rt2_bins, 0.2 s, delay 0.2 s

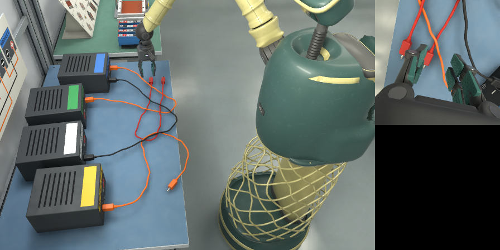R 632 -487 950, 1 0 -100, 100 5 1, 48. Camera 712 899 1978, -15 -68 -72, -98 19 2

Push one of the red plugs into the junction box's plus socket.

0 126 123 126 127 128 124 145
